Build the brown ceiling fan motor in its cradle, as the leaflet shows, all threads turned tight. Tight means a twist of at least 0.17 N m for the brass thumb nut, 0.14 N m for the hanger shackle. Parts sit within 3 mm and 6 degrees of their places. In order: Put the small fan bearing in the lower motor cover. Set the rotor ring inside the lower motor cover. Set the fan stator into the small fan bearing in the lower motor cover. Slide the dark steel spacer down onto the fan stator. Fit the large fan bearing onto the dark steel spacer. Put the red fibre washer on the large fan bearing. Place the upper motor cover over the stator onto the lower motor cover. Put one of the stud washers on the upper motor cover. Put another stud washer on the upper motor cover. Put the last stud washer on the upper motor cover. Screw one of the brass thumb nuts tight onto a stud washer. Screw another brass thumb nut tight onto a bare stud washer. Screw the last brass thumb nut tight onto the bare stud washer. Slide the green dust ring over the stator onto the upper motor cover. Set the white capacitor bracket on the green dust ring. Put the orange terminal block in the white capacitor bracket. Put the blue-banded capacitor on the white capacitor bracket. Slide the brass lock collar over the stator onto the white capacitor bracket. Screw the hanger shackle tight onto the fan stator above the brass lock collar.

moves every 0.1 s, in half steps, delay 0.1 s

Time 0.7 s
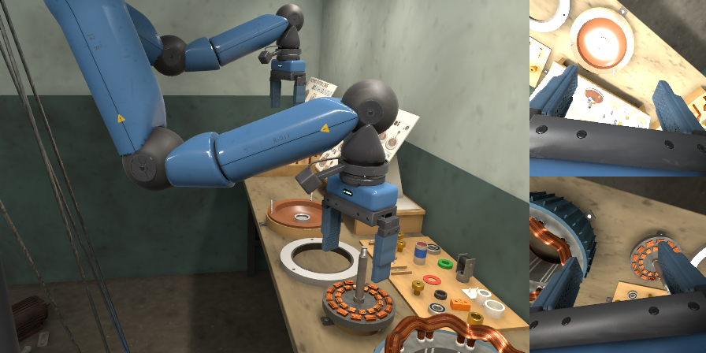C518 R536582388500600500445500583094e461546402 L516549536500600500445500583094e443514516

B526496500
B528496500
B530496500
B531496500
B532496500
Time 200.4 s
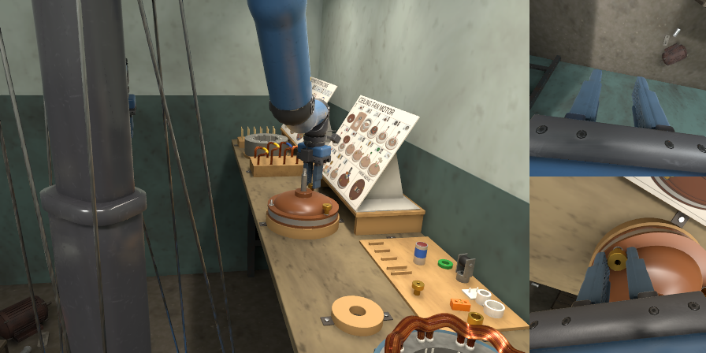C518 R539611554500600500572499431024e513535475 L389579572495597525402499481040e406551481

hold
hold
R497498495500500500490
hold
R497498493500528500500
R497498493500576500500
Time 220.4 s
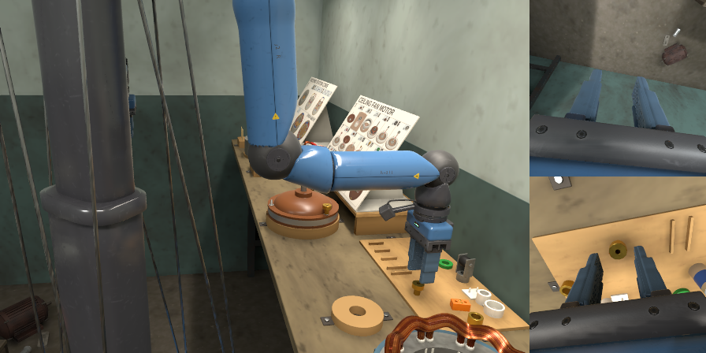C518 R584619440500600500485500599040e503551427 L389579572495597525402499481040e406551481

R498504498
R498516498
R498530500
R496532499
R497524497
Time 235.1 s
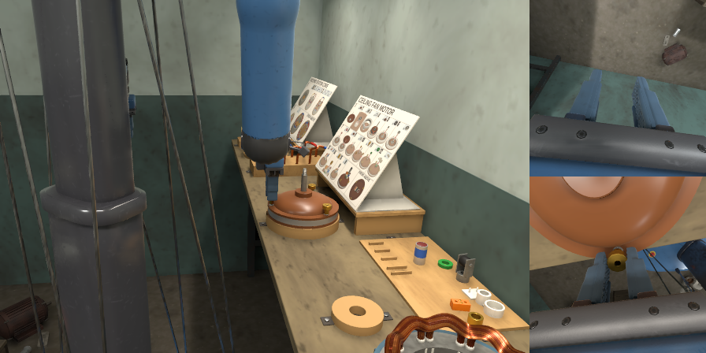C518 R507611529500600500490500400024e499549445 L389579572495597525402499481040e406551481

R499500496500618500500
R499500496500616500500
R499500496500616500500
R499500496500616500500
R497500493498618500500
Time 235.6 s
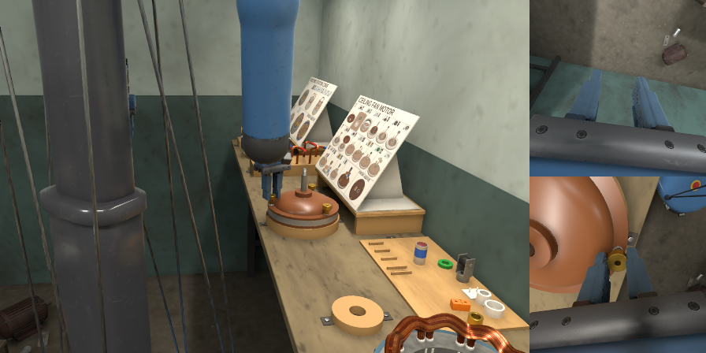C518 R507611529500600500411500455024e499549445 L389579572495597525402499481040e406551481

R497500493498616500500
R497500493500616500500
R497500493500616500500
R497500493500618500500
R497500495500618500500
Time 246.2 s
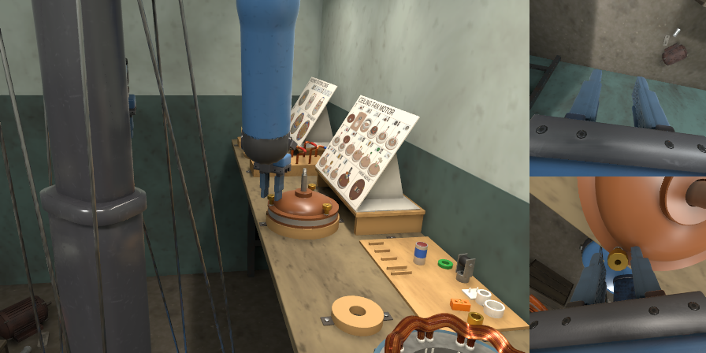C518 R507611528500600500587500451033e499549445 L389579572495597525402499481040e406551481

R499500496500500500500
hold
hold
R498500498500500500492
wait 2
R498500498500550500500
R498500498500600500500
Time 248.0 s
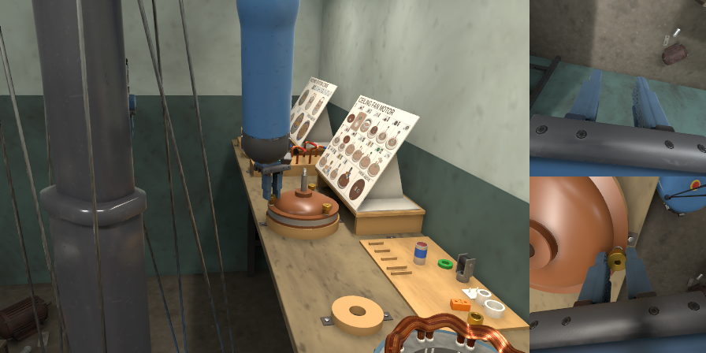C518 R507612529500600500411500455022e499549445 L389579572495597525402499481040e406551481

R497500493498618500500
R497500493498616500500
R497500493500616500500
R497500493500616500500
R497500493500616500500
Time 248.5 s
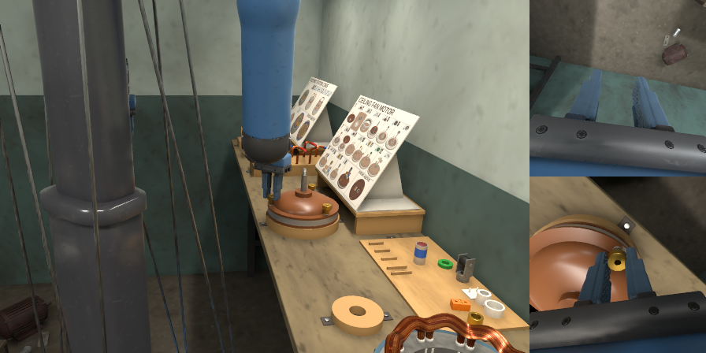C518 R507612529500600500428500570022e499549445 L389579572495597525402499481040e406551481

R497500495500618500500
R495500495500616500500
R495500495500616500500
R495500495500616502500
R497500495500618500500
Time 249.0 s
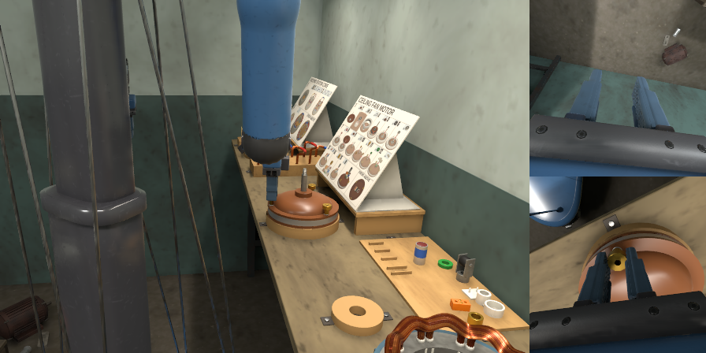C518 R507612529500600500532500595022e499549445 L389579572495597525402499481040e406551481

R497500495500618500500
R497500497500608500510
R497500497500566500500
R497498497500522500500
hold
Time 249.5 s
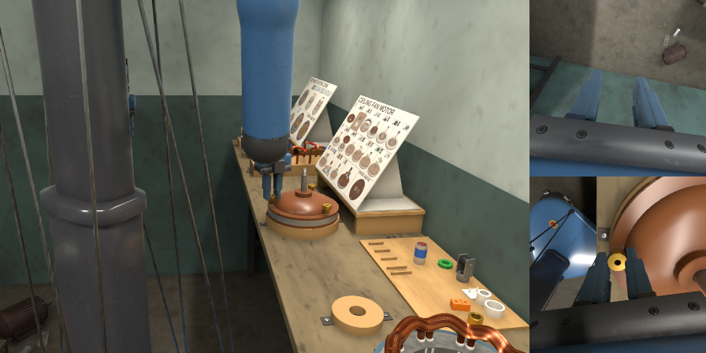C518 R507612528500600500592500539022e499549445 L389579572495597525402499481040e406551481

hold
hold
R498502498500492500500
R498502498500450500500
R498502498500406500500
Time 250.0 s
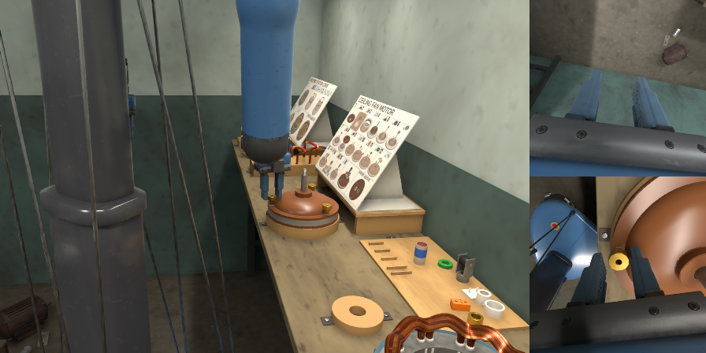C518 R507611528500600500592500540032e499549445 L389579572495597525402500481040e406551481

R498500498500388500500
R498500498500384500500
R498500498500384500500
R499500496500384500500
R499500496500382500500
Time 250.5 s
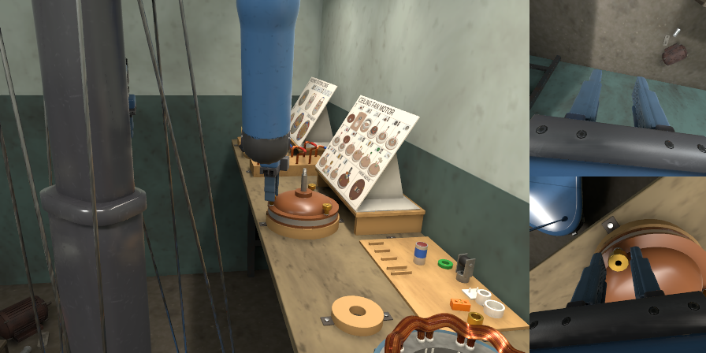C518 R507611528500600500514500599032e499549445 L389579572495597525402499481040e406551481

R498502498500382500500
R498502498500384500500
R498502498500384500500
R498500498500384500500
R498500498500384500500
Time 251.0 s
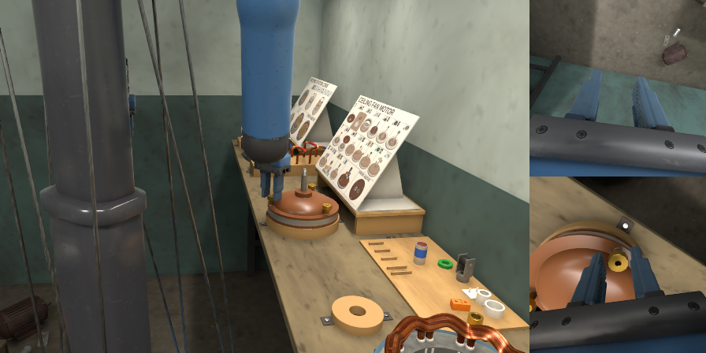C518 R507611528500600500416500555032e499549445 L389579572495597525402499481040e406551481

R498500498500384500500
R498502498500384500500
R498502498500382500500
R498500498500382500500
R498500498500384500500
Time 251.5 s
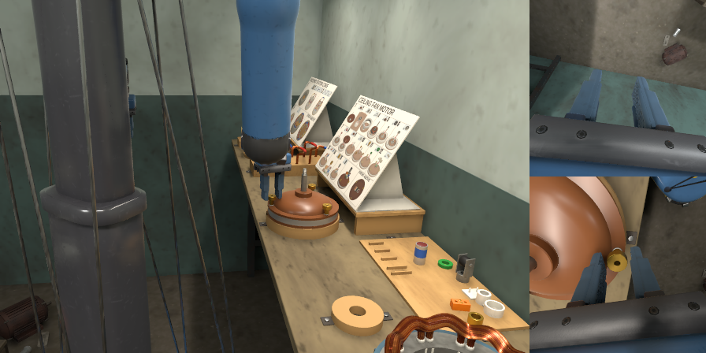C518 R507612528500600500414500448032e499549445 L389579572495597525402499481040e406551481

R498500498500384500500
R498500498500382500500
R498502498502384500500
R498502498502384500500
R499500496500384500500
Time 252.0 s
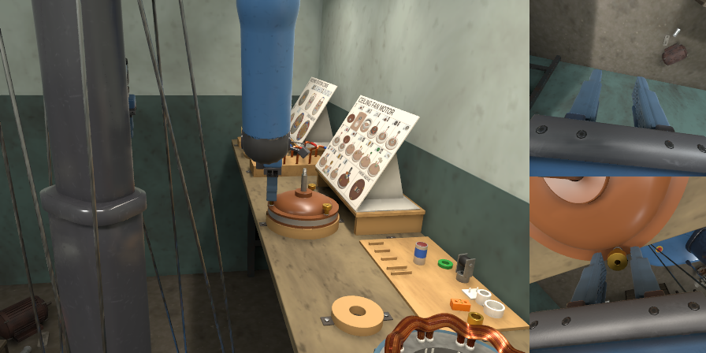C518 R507611529500600500509500400032e499549445 L389579572495597525402499481040e406551481

R497500497500384498500
R497500497500390500484
R498502498500432500500
hold
hold
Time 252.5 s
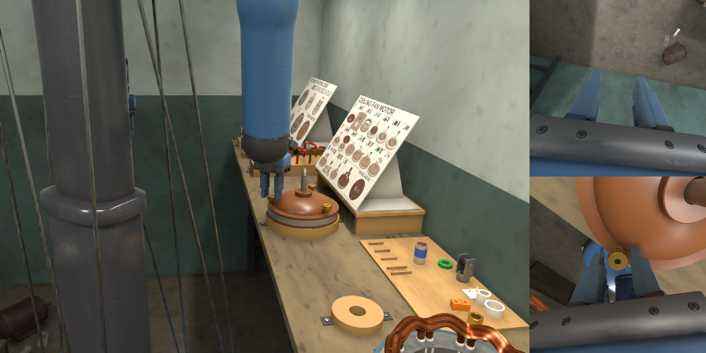C518 R507611529500600500587500451032e499549445 L389579572495597525402499481040e406551481

R498500498500500500500
hold
hold
R498500498500500500491
hold
hold
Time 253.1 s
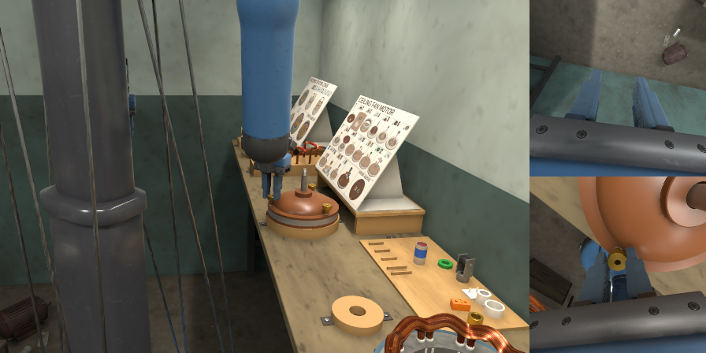C518 R507612528500600500588500452023e499549445 L389579572495597525402499481040e406551481

R498500498502550500500
R498500498500600500500
R498500498500616500500
R499500496500616500500
R499500496500616498500
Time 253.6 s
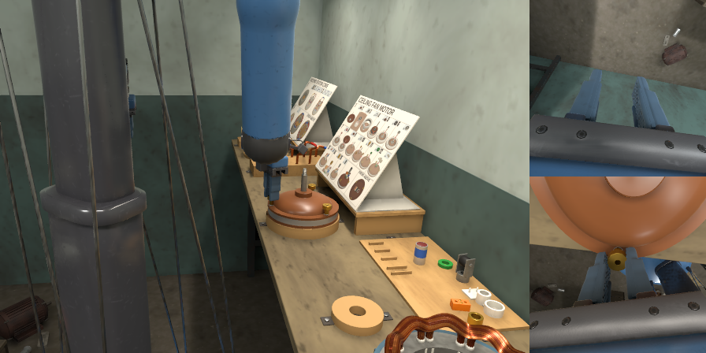C518 R507612529500600500534500406022e499549445 L389579572495597525402499481040e406551481

R499500496500616498500
R499500496500616500500
R499500496500616500500
R499500496500618500500
R499500496500618500500
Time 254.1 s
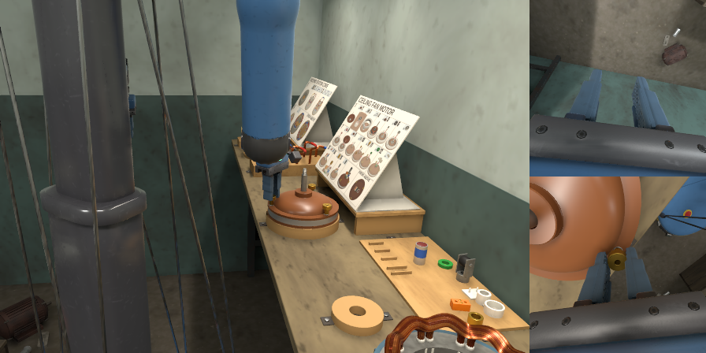C518 R507612529500600500431500428022e499549445 L389579572495597525402499481040e406551481

R499500496500616500500
R497500495500616500500
R497500495500616500500
R497500493500616500500
R497500493500618500500
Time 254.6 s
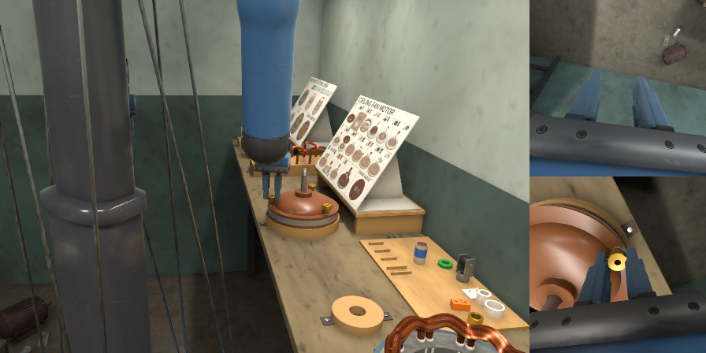C518 R507612529500600500405500531022e499549445 L389579572495597525402499481040e406551481

R497498495500618500500
R497498495500616500500
R497498495500616500500
R497498495500616500500
R497498495500618500500
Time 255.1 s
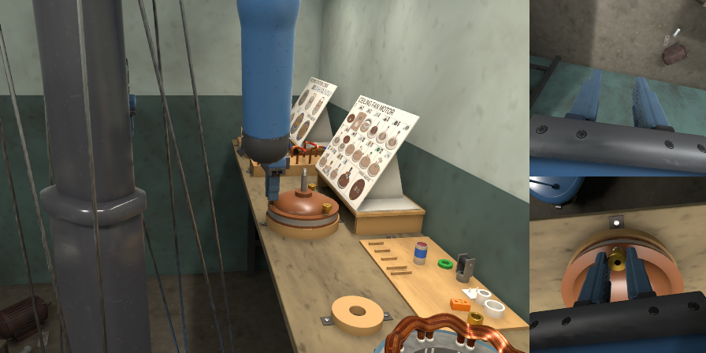C518 R507612529500600500486500599023e499549445 L389579572495597525402499481040e406551481

R497500495500620500490
R499500496500620500490
R499500496500618500500
R499500494500610500500
R497500495500570500500
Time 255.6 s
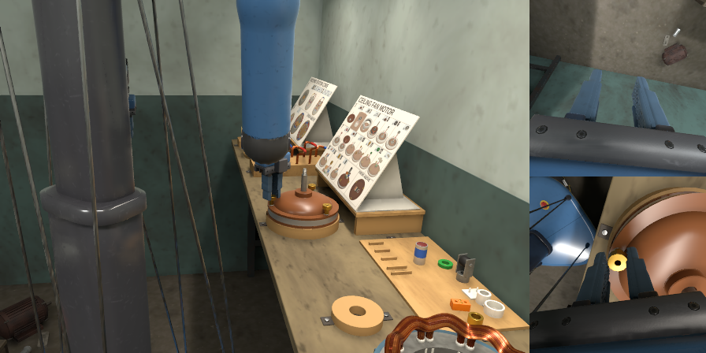C518 R507611529500600500588500548024e499549445 L389579572495597525402499481040e406551481

R497500495500526500500
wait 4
R497500497500500500510
hold
hold
hold
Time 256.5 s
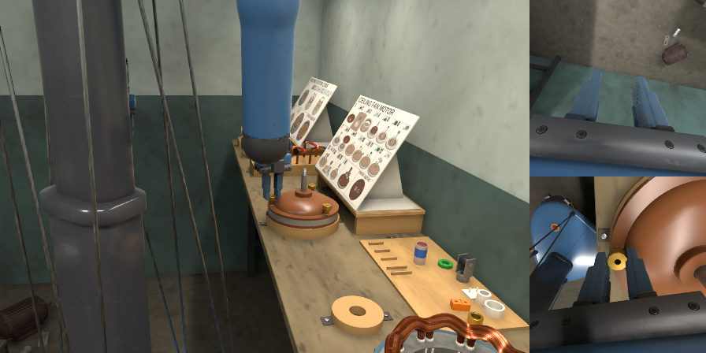C518 R507611528500600500593500537023e499549445 L389579572495597525402499481040e406551481

hold
hold
R498492498
R500476498
R502470500500498500500
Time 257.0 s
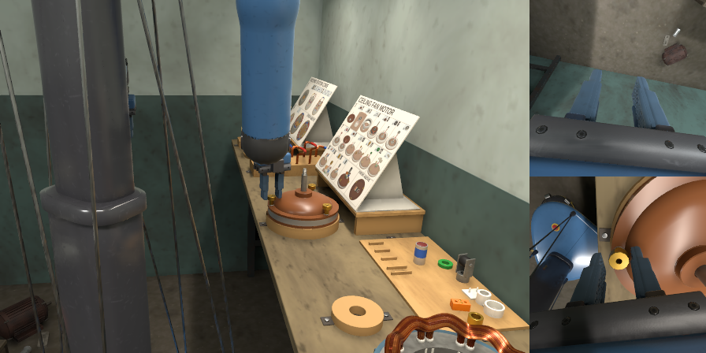C518 R507610528500600500593500537033e499549445 L389579572495597525402499481040e406551481

R503476505500494500500
R508484512500484500500
R512490519500472500500
R520494529500456500500
R529494544500442500500
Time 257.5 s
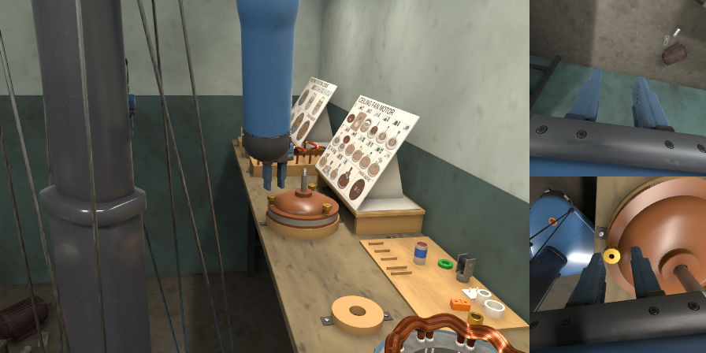C518 R509605531500600500587500549033e500549448 L389579572495597525402499481040e406551481

R538492550500434500500
R544490549500430500500
R547490544500428500500
R551492538500428500500
R556492533502428498500
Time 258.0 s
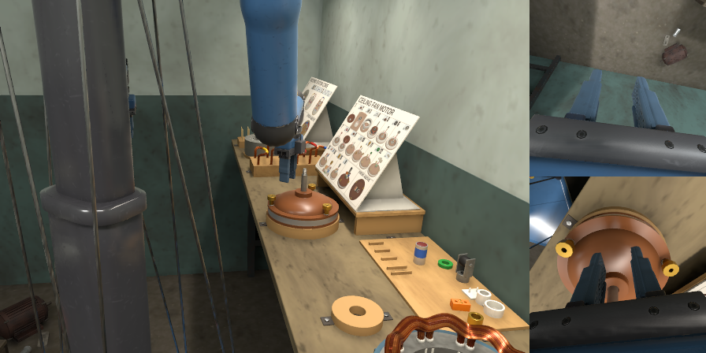C518 R520602545499600499542501591033e504543463 L389579572495597525402499481040e406551481

R560490526502430498500
R553492518500436500500
R542496514500446500500
R529502509500460500500
R518506504500476498500
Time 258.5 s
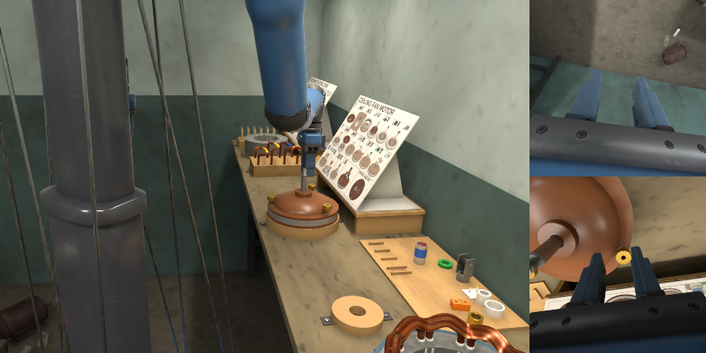C518 R535601552500600500481500598033e511538472 L389579572495597525402499481040e406551481

R510520502500490498500
R505540497500496500500
R501546496
R499536496
R497522495502500500483
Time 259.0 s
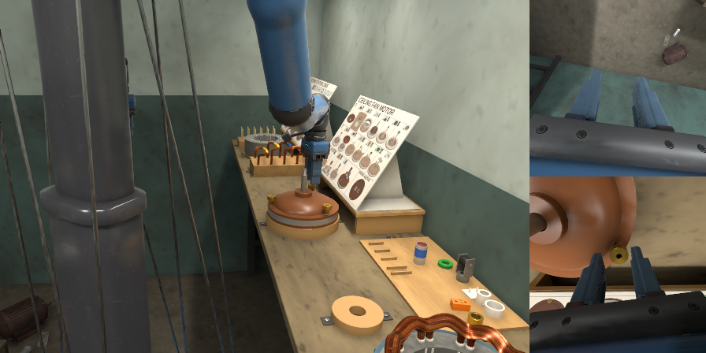C518 R539608554500600499469501595033e513535475 L389579572495597525402499481040e406551481

R497508495
hold
hold
hold
hold
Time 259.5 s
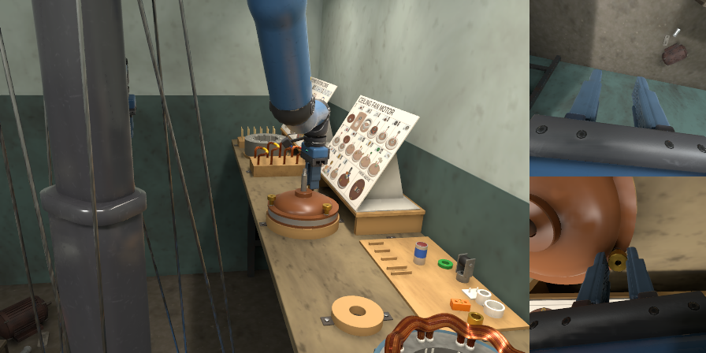C518 R539611554500600500469500595023e513535475 L389579572495597525402499481040e406551481

hold
R497500493500502500492
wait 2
R497500493500542500500
R497500493498582500500
R499500494498596498490
R499500494500598498490
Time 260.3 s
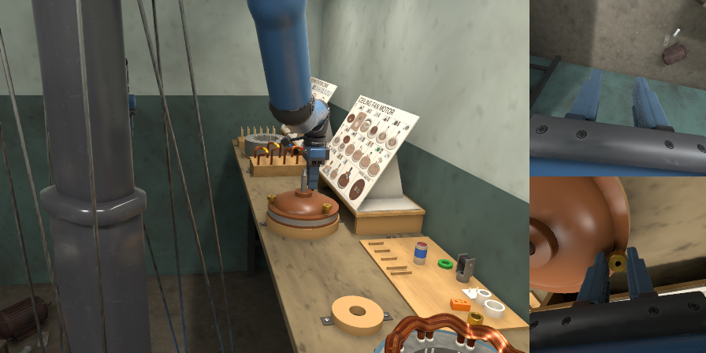C518 R538611554499600500498500600025e513535476 L389579572495597525402499481040e406551481

R499500494500598500490
R500500492500598500500
R498498491500598500490
R495498493500596500490
R495498493500596500500
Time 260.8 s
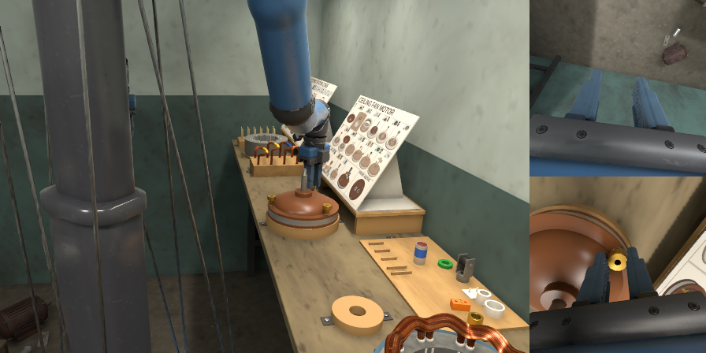C518 R539611554500600500579500561024e513535475 L389579572495597525402499481040e406551481

R495498495500588500500
R495498495500556500500
hold
hold
R497498495500502502500
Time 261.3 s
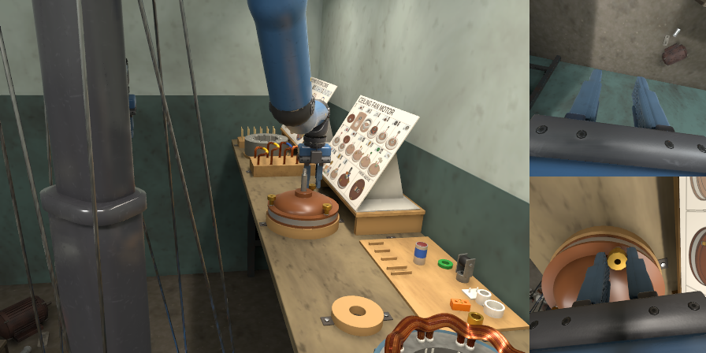C518 R539611554500600500600500505024e513536475 L389579572495597525402499481040e406551481

hold
hold
hold
R497498495500500500510
hold
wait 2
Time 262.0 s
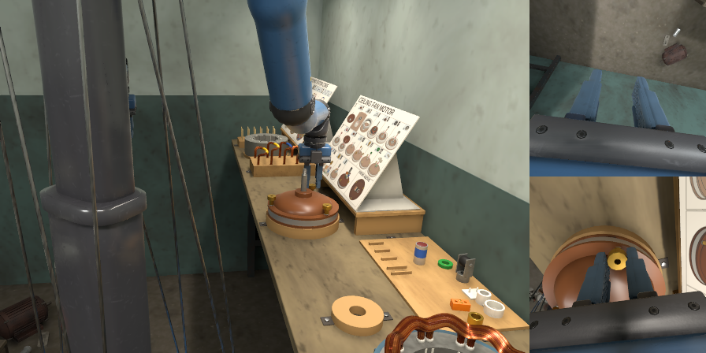C518 R539611554500600500600500505024e513535475 L389579572495597525402499481040e406551481

hold
hold
R497490495
R497472495
R500454490
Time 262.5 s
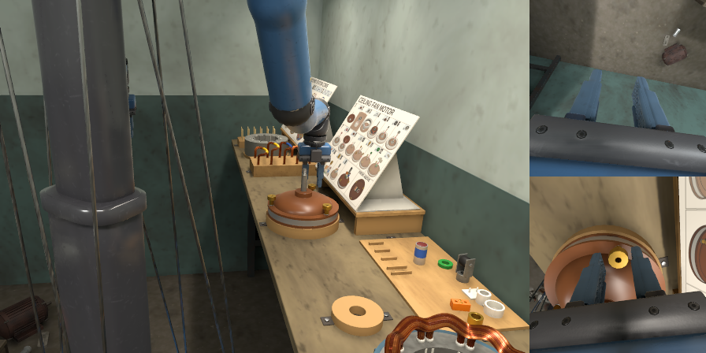C518 R539610554500600500600500505034e513536475 L389579572495597525402499481040e406551481

R506444481
R510454474500498500517
R511474470498492500500
R513494460496484499500
R521504443497476497500
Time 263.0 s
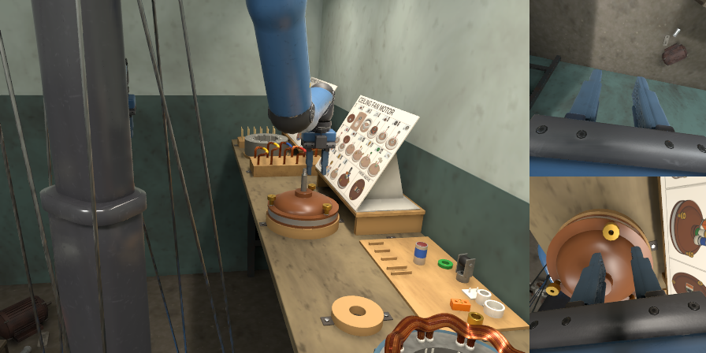C518 R541599548500600499600500509034e513539470 L389579572495597525402500481040e406551481

R532510421495470497500
R542514399493466496500
R547516384493462496500
R549518378493460494500
R551518378491458494500
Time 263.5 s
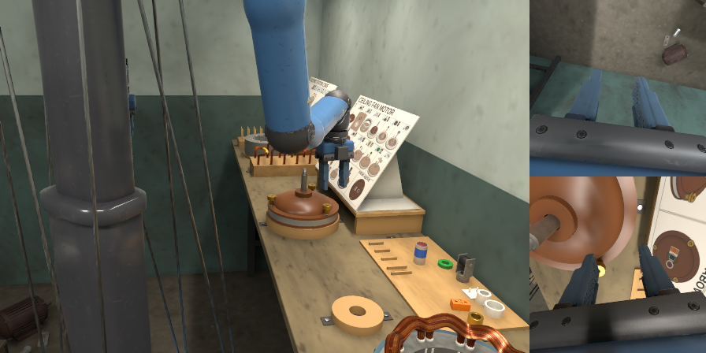C518 R552602522504600494592498540051e511546453 L389579572495597525402500481040e406551481

R551520378491458496500
R554520383491458496500
R559518384491456494500
R570518393491456494500
R586520405493456494500
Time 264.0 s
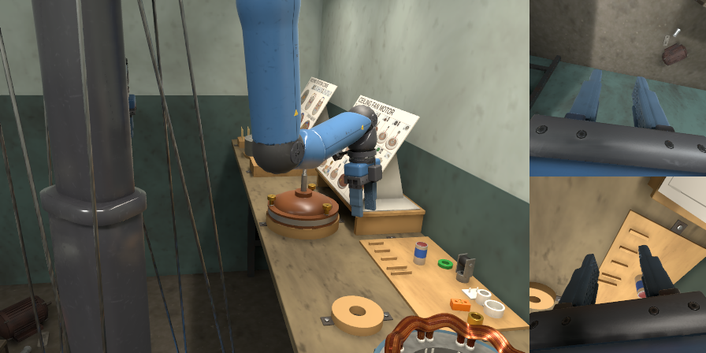C518 R569607487513599490564500577051e504551432 L389579572495597525402500481040e406551481

R602518423494460492500
R618518443496464491500
R622516460497466493500
R615512471497470493500
R597510479497474493500
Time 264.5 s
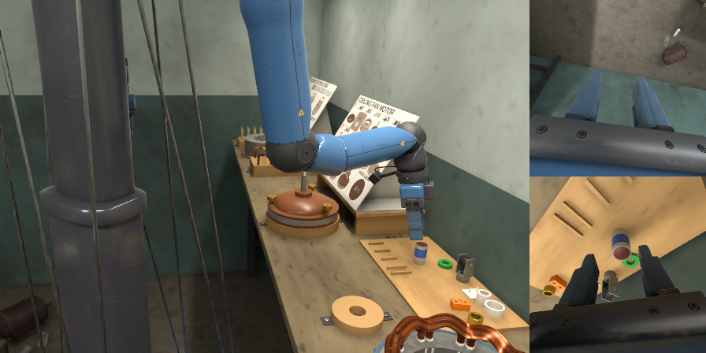C518 R600612472521597492534500594051e514549435 L389579572495597525402500481040e406551481

R571510486497480493500
R545518492499486496500
R524536495
R511544496
R502538498
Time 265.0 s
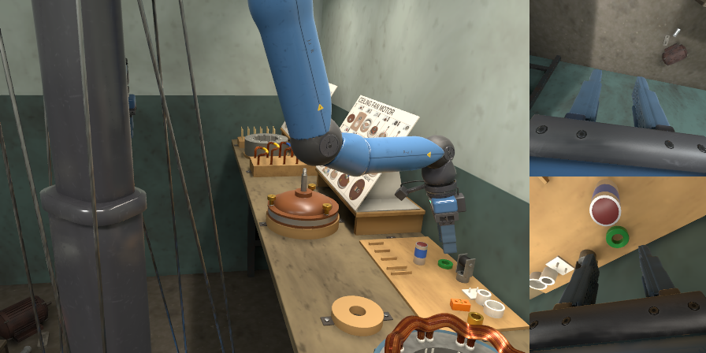C518 R611618470524597493524501597051e523547438 L389579572495597525402500481040e406551481

R500524500
R498510498
R497502497
hold
hold
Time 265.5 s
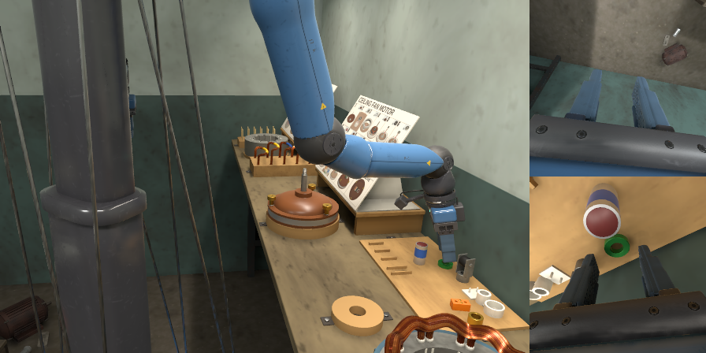C518 R612623470525597494524500597051e524546438 L389579572495597525402499481040e406551481

R497514497500500498500
R497530497
R497530497
R498522498
R498512498
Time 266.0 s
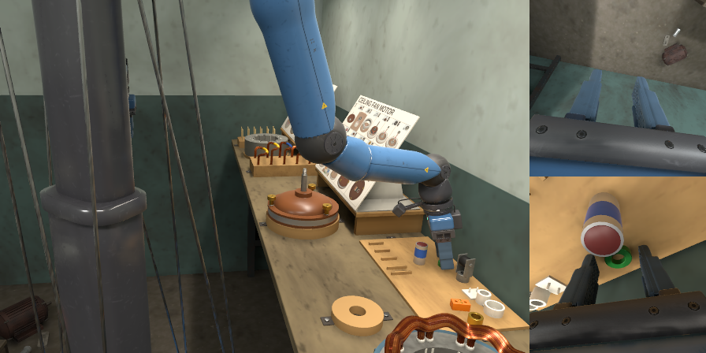C518 R611629470525597494524500597051e525546439 L389579572495597525402499481040e406551481

hold
R497500497500500500477
hold
R499500496
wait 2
R498500498
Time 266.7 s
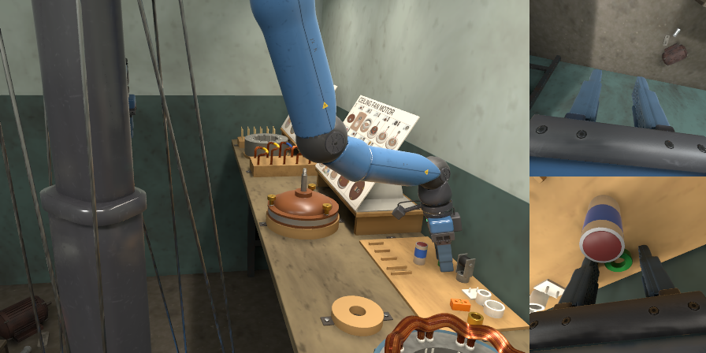C518 R611629470525597494524500597051e525546439 L389579572495597525402499481040e406551481

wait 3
R498500498500500500495
hold
hold
R497482497
R497464497
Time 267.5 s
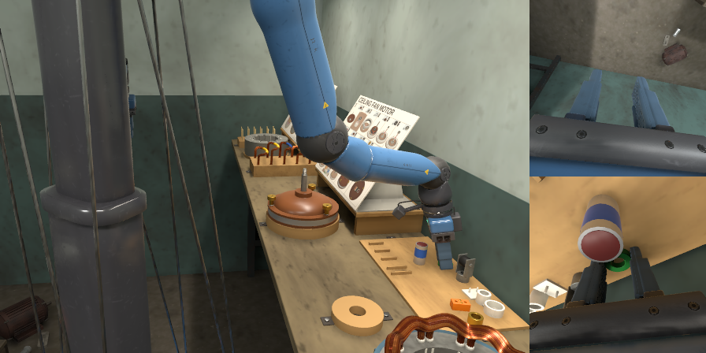C518 R611629470525597493524500597032e526546439 L389579572495597525402499481040e406551481

R489444504
R476432513502498500500
R456438529500488500500
R434450544500476500500
R419456557500472500500
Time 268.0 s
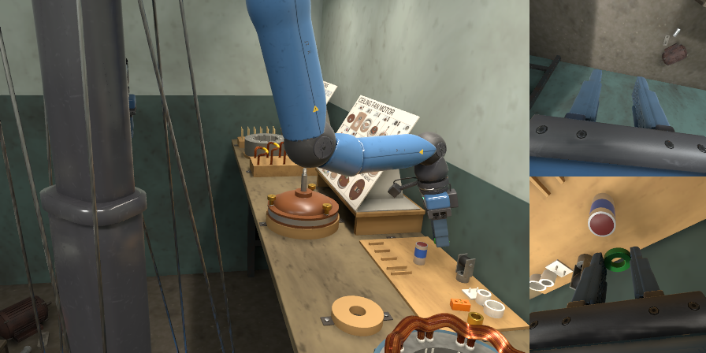C518 R606614474526596495520500598032e518548437 L389579572495597525402499481040e406551481

R409460565500470500500
R407462567500470500500
R407462567502470502500
R404462568502470502500
R405462566502470500500
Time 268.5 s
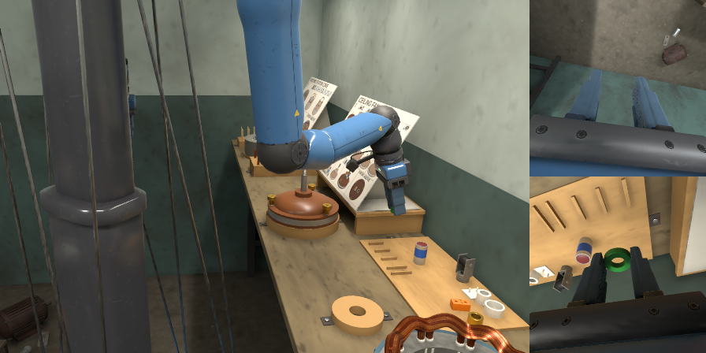C518 R583602492527596502492500600032e506551434 L389579572495597525402499481040e406551481

R405462566500470500500
R404462568500470502500
R404462568502468502500
R404462568502468502500
R404462568500470500500
